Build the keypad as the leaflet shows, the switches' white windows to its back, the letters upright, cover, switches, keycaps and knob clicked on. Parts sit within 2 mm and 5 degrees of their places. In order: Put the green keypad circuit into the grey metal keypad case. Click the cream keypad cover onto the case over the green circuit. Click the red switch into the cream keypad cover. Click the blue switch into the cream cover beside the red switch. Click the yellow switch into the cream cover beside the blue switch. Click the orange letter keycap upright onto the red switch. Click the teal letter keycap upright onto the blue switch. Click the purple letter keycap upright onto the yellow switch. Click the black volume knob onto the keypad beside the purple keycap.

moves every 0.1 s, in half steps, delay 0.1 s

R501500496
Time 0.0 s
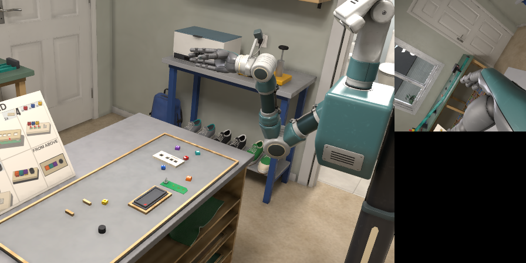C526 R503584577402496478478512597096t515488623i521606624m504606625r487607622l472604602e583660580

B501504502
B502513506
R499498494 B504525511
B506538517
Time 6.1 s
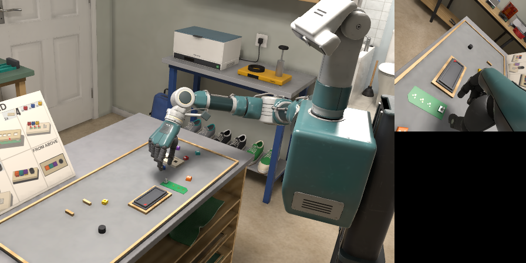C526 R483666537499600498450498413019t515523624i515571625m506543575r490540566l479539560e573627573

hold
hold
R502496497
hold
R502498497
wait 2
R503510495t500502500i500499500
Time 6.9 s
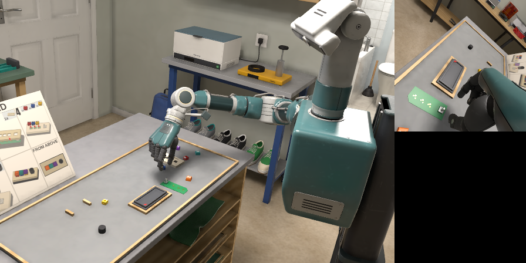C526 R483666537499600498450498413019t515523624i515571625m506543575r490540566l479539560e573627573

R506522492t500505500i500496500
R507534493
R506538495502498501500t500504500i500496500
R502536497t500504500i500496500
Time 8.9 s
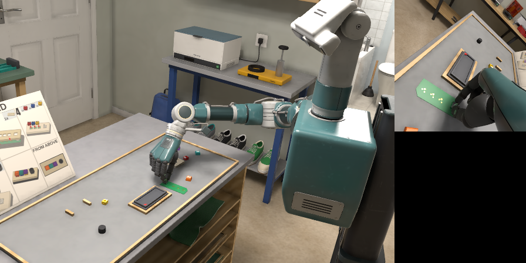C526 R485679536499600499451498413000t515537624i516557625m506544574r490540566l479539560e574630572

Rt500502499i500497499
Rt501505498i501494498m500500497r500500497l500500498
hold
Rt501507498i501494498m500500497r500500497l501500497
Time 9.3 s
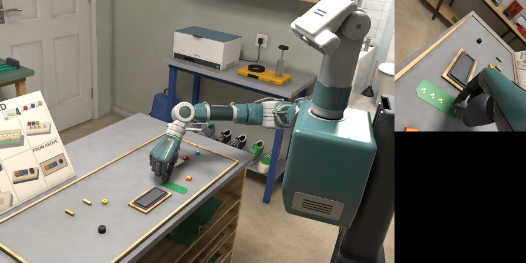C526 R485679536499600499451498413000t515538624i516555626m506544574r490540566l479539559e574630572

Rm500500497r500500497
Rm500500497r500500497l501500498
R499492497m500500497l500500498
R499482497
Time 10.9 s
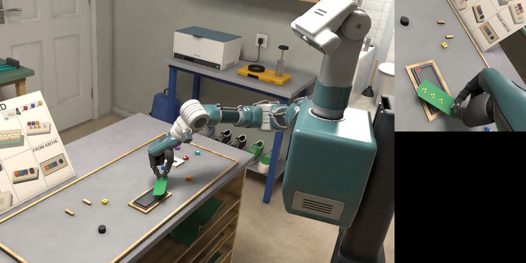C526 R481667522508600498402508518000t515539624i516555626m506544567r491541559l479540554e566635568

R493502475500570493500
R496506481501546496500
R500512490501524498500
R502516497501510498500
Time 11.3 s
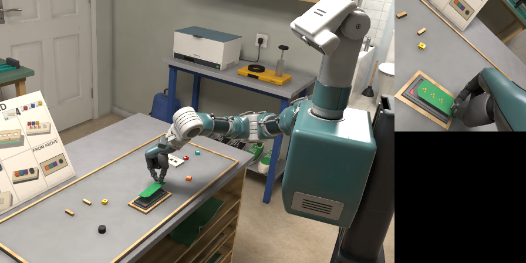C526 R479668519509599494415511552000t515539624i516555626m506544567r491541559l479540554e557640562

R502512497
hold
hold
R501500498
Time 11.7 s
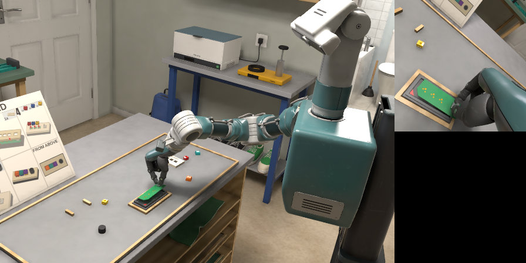C526 R479670519510599494417511554000t515539624i516555626m506544567r491541559l479540554e557642561

hold
R502502497501492503500
R503506495500480507500
R503508495499480509500
R502508497
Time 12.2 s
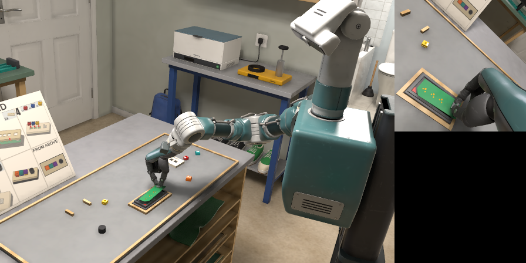C526 R480672518507600495411508545000t515539624i516555626m506544567r491541559l479540554e561641563

R501506496
R499504494
R499502494
R499502494499502502500
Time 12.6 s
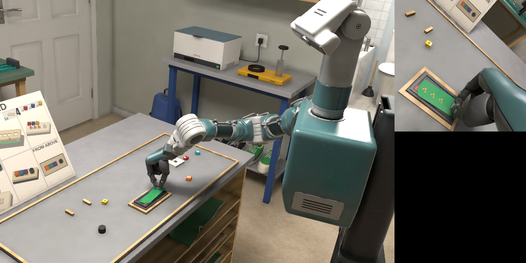C526 R479673518506600494411508544000t515539624i516555626m506544567r491541559l479540554e561642562

R499502497495504504500
R501504498494504505500
R502504501494504505500
R502504501495506504500
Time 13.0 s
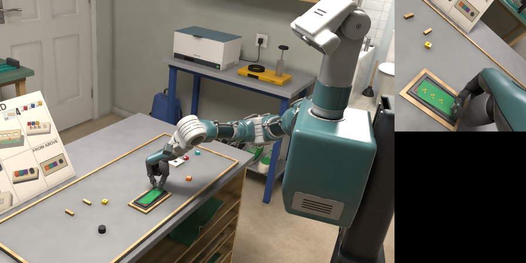C526 R479674518503599490412507546000t515539624i516555626m506544567r491541559l479540554e563643563

R500502500498508503500t500505499r499501500l500500499
R497500501501510503500t500504499i501495499
R499500497504508508500t500505499m500500501l500500501
R503502495509506511500r500500501
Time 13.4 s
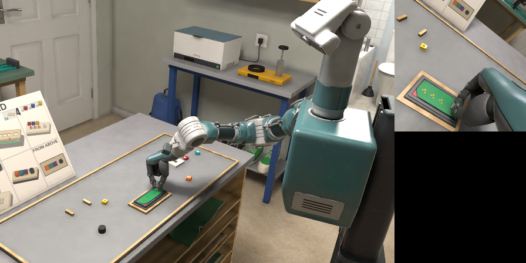C526 R478674518500599489414505551000t515538624i516555626m506544567r490542559l479540554e564643562

R507504493511502515500
R507504493510498517500
R506502495508496510500
R502502497502496501500
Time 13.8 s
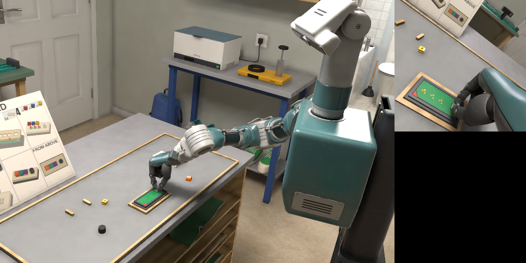C526 R479675518489599496415493552000t515538625i516556626m506544568r490542560l478540555e566645562

hold
R500500500498498499500
hold
hold
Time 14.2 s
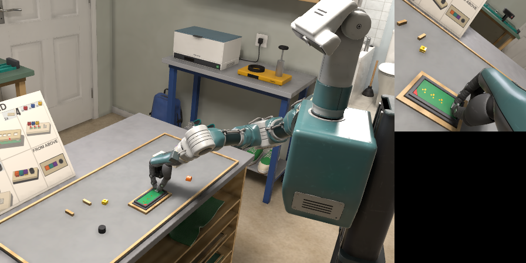C526 R479675518490599496414493550000t515538625i516555626m506544568r490542560l478540555e567645562

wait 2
Rt501503499i500496499
R502502497t500501500i500499500
R502500497t500499500i500501500
R502498497502500501500t500499500i500501500
R501490498503500507500t500498500i500502500
R504482498504500515500t500497500i500503500
R504468501506498523500t500494500i499506500m500500501r500500501l500500501
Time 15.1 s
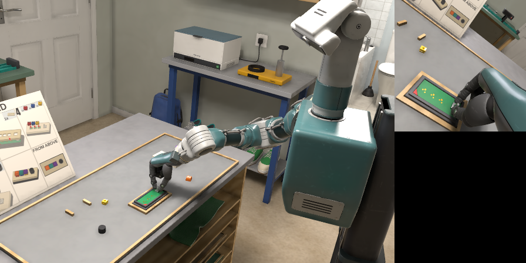C526 R479675518488599496414491550000t515537625i516557626m506544568r490542560l478540555e568645562

R504462508507492525500t500489500i499510499m500500502r500500502l500499502e534476524
R507470529511478520500t500486500i499514499m500500502l501499503
R507482549516460511500t500483499i499516499m500500502r500500502
R509492575518442495500t500483500i500517500m500500502r500500502
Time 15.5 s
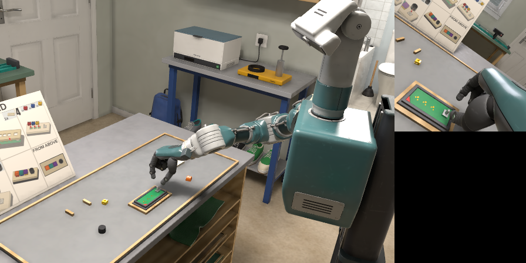C526 R480668521473596500413475542014t515526625i515567626m506544570r490541562l478539557e575640567

R509498592518430481500t500488500i500512500m500500502r500500502l500500502e565374550
R505498591510434478500m500499503e544392535
R501496579504444481500r500499501
R503498570503450482500m500500502r500499501
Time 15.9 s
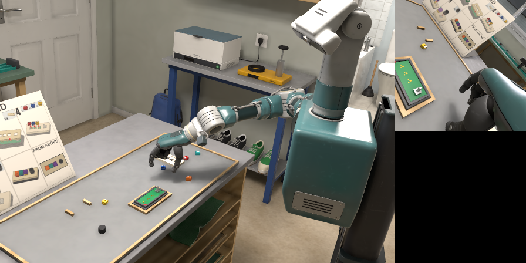C526 R482668538482598502402482496039t515510625i515584625m506544572r490541564l479539559e588618577

R504498568501450484500
R505500567502448487500
R505498567501446491500r500500501
R506498568501444491500
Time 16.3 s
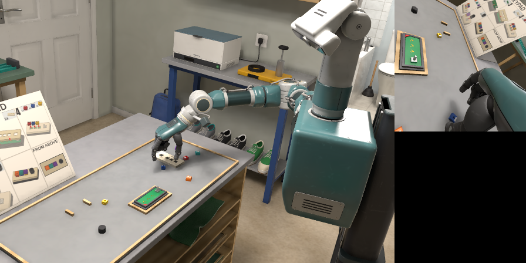C526 R483668556495600499410496456040t515509625i515584625m506544574r490540565l479539560e586613578

R506498572502440494500
R507500571502440497500
R507502553502456501500
R506508531502472501500
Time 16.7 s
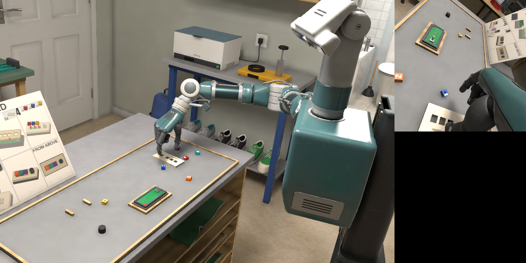C526 R484669571500600499436499423040t515509625i515584625m506544574r490540566l479539560e576617577

R504512512503486499500
R502512501503496499500
R501508498
hold
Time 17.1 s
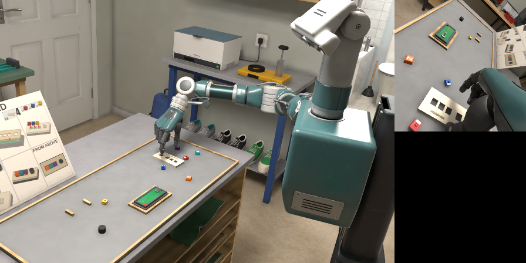C526 R484671574499600500443500418040t515509625i515584625m506544574r490540566l479539560e574618576

hold
hold
R501506498
R503516499
R503526499
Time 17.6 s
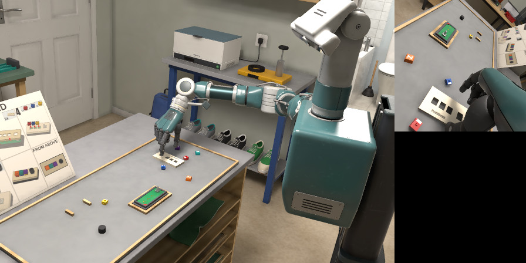C526 R484672575499600500442500418040t515509625i515584625m506544574r490540566l479539560e574619576

R502528497
R502528497
R501524498
R501518498
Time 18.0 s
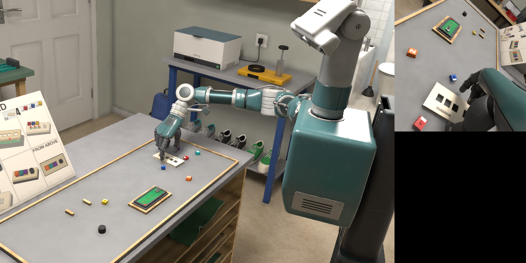C526 R484678575499600500443500418040t515509625i515584625m506544574r490540566l479539560e574620575

R502512497
hold
hold
hold
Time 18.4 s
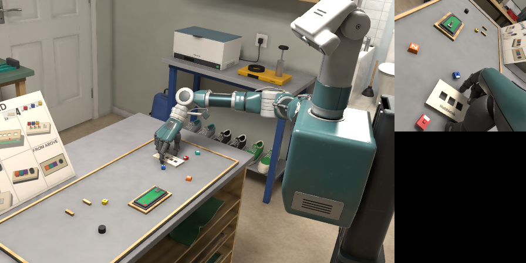C526 R484681575499600500442500418040t515509625i515584625m506544574r490540566l479539560e574622575

Rt500504500i500495500
R501500498
Ri500495500
Rt500503500i500495500
Rt500503500i500495500
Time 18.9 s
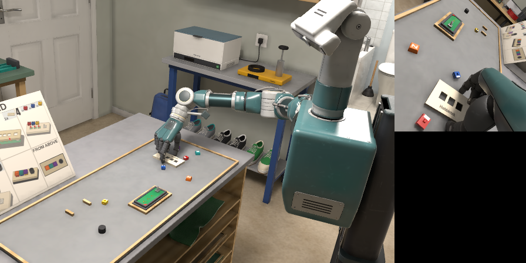C526 R485681575499600500442500418036t515511625i515579625m506544574r490540566l479539560e574622575

Ri500495500
Rt500504500i500495500
Rt500501500i500499500
Rt500506499i500495499m500500498r500500499l500500499
Rt501507499i501494499m500500497r500500497l501500497
Rt501508499i501493499m500500497
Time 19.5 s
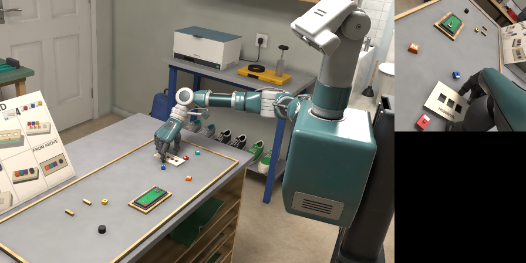C526 R484681575499600500443500418033t515511624i515575625m506544573r490540566l478539559e574622575

Rt500508500i501493499m500500497r500500497
Rm500500497r500500497l500500498
Rt500507500m500500497l500500498
Rm500500497r500500497l500500498
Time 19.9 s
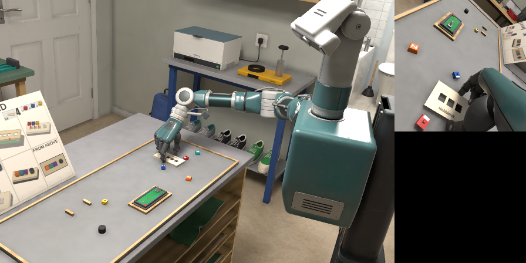C526 R484681575499600500442500418032t515512625i515575625m506544569r490540562l479539556e574622575

hold
Rm500500498r500501498l500501498
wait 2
R501490498
R501480498e501486503
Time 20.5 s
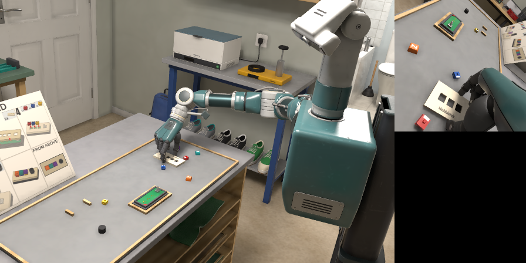C526 R484681575500600500442500418032t515512625i515575625m506544566r490541559l479540553e574622575

R501460496
R500446493500504500500
R499442477500514500500
R494450459500526500500
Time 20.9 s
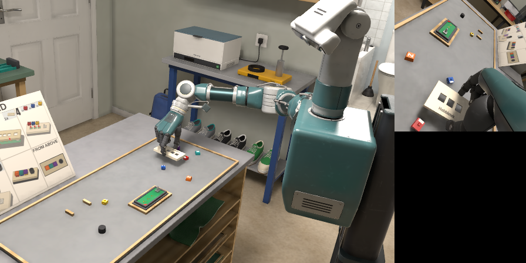C526 R484671573500600500439500421032t515512625i515575625m506544566r490541559l479540553e576617577

R489468432501544498500
R487486410501560498500
R487496403500566500500
R487498406499562502500
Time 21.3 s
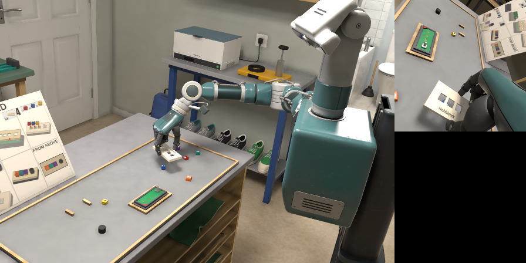C526 R482667559500600501416501445032t515512625i515575625m506544566r490541559l479540553e581614578

R488500409499560502500
R486500408499560502500
R486500408500562500500
R484500404500566500500
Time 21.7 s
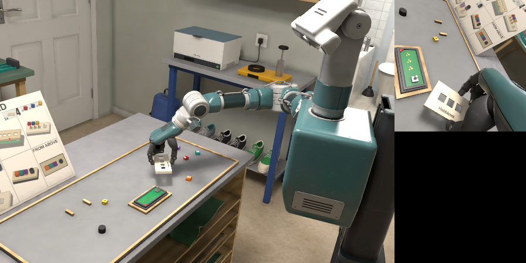C526 R479667537500600500400500492032t515512625i515575625m506544566r490541559l479540553e577618576

R481500394500574500500
R482500393502576501500
R485500406502564501500
R489506432502548501500
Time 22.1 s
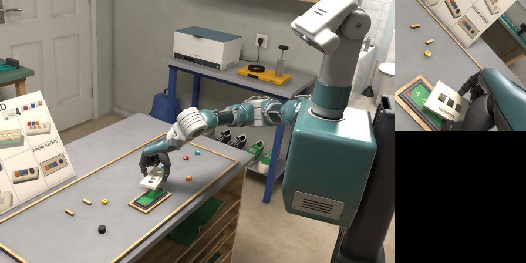C526 R475667518499600500407499537032t515512625i515575625m506544566r490541559l479540553e561628569

R495518462503528499500
R500528483501512498500
R502524494
R502516497
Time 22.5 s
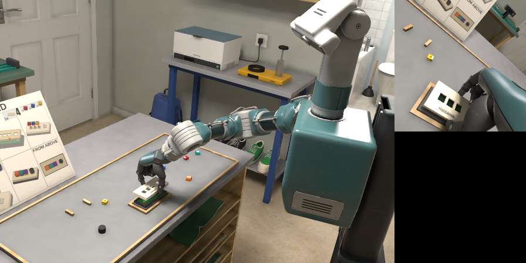C526 R474671511499600500416499553032t515512625i515575625m506544566r490541559l479540553e549637560

R502508497
hold
hold
R498502499502502501500
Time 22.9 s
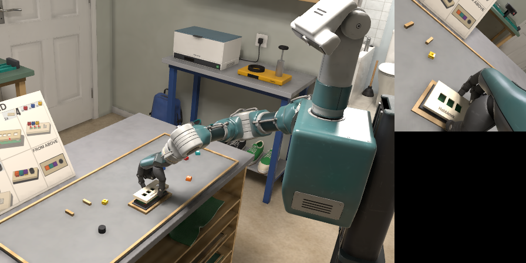C526 R474672511499600500415499553032t515512625i515575625m506544566r490541559l479540553e550637560

R497506501
R500512500
R501514498
R501512498
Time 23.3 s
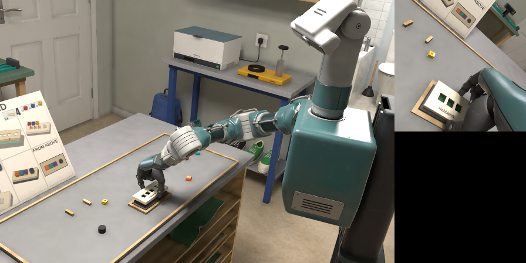C526 R474674511498600501416498554032t515512625i515575625m506544566r490541559l479540553e550638560

R501510498501500503500
R501508498501502503500
R501504498500502500500
R499502497500498500500
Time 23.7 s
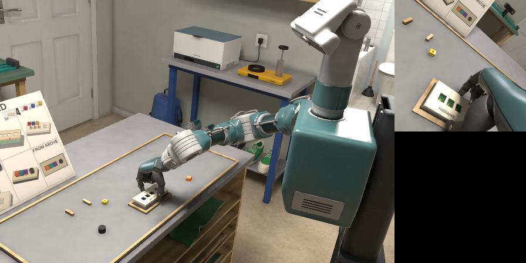C526 R474677511497600501416497555032t515512625i515574625m506544566r490541559l479540553e551639560

R502502497500496500500
R502502497
R501502498500500500500
R499502497500502500500
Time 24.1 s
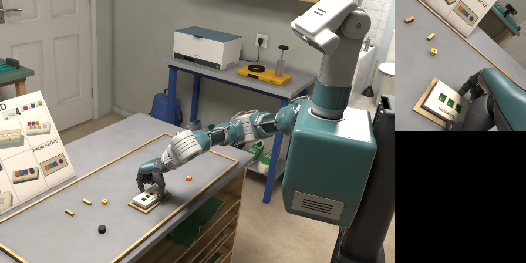C526 R474677511498600501415498553032t515512625i515574625m506544566r490541559l479540553e551639560

hold
R501500498
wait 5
R501502498
hold
R501500498
hold
Rt500504500i500497500
R501502498t499500500i500500501
Rt500499500i500501500
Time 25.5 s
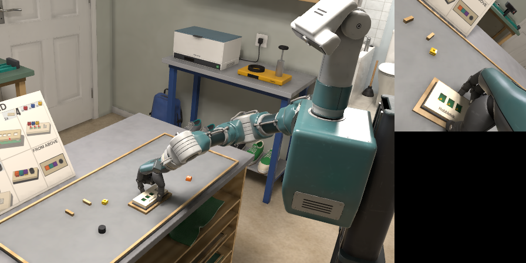C526 R474678511498600501416498554033t515511625i515575626m506544566r490541559l479540553e551639560

R501500498t500498500i500501500
R501494498t500498500i500502499
R501486498t500497500i500503500
R503480495t500496500i500508500m500500503r500500502l500500502
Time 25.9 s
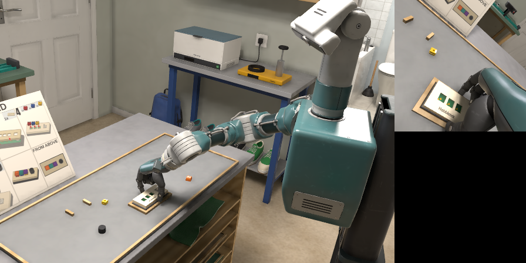C526 R474677511498600501416498554037t515509625i515577625m506544566r490541559l479540553e551639560

R506480492t500499500m500500506r500499504
R506484492502500501500t500501500m500500506r500499504
R503492495m500500505r500500504l500500502
Rr500500502
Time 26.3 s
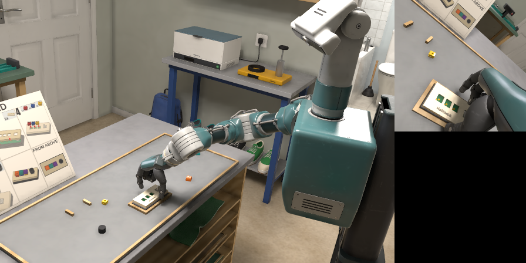C526 R474673510497600501416497554041t515508625i515584625m506544572r490540563l478540555e550638560

Rr500500502l500500502
Rr500500502l500500502
Rt500505500i500494500l501499503
Rt500510500i500489500
Rt500511500i500488500
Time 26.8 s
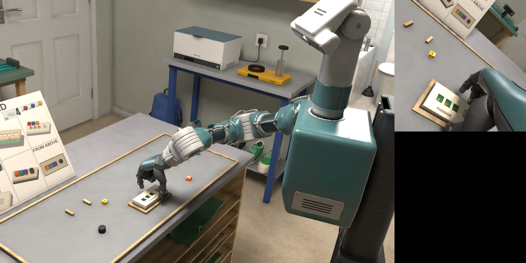C526 R474674510497600501416497554036t515511625i515581625m506544574r490540566l479539559e550638560

Rt500510500i500488500
Rt500509500
R502500497t500510500i500494500
Rt500501499i500497499
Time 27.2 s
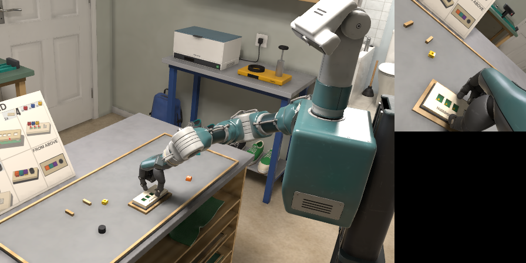C526 R475674510497600501416497554015t515525625i515567626m507544574r490540566l479539559e550638560

R501500498t501505498i501491498m500500498r500500498l500500498
R501500498t500501500i500499500m500500501r499500500l500500501
Rt500505500i500498500m499500500r500500499l500500499
R501502498t500505499i500498499m500500497r500500497l500501498
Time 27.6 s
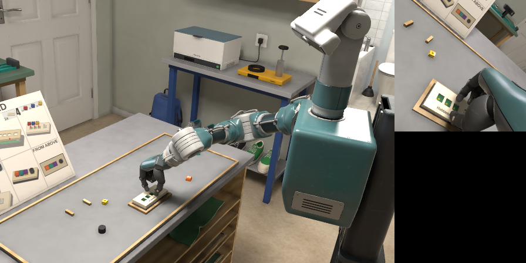C526 R475674510497600501416497554010t515528624i516562625m507543573r490540565l479539559e550638560

Rt500501500i500501500m500500501r500500501l500500501
R501506498t500501500i499500500m500500501r500500501l500500501
R501508498t500503500i500497500m500500499r500500499l500500499
R501510498m500500497r500500497
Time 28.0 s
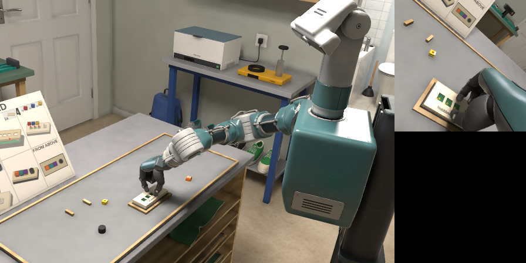C526 R475675511497600501416497554007t515531624i515562625m506543574r490540565l479539559e551639560

R499514497t500498501i500503501m500500501r500500501l500500501
R499520497501500498500i499505501r500500502l500500502
R501524498
R501526498t501497501r500500501
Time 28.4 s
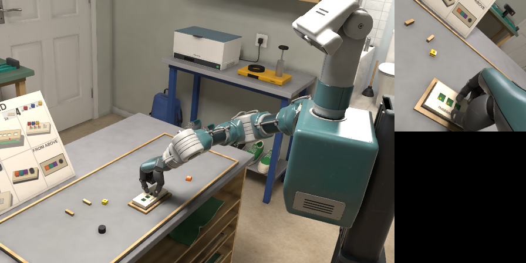C526 R475675510497600501416497554006t514532624i515562625m506543574r490540565l478540559e551639559

Ri499503501e505502503
Rt502496502
Ri499503501
hold
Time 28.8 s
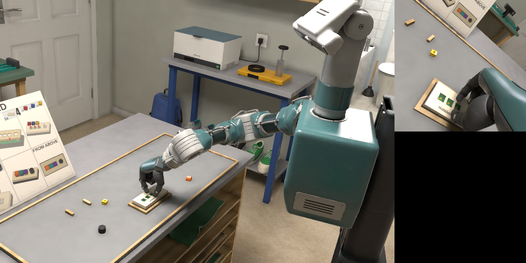C526 R474675510497600501416497554007t514531624i515563625m506544574r490540566l478540559e550638560

R502520501t503489501i499509500
R503512499t504482501i500516500
R503502499t503479500i500518499
R505490496t503479500i500514499
R506480495501500506500t501484500i500501500
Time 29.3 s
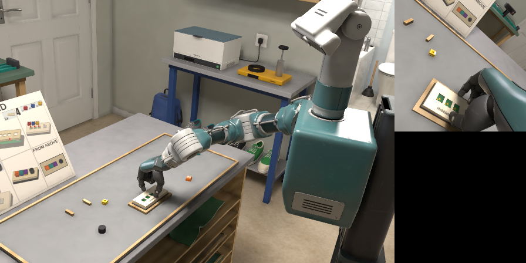C526 R474675511499600501416498554029t517517625i515579625m506544574r490540566l478540559e550638560

R503472495503500514500t499502500i500495501
R507472505504498519500t498508500i500494501
R510470514506492523500t498509500
R518474534510478524500
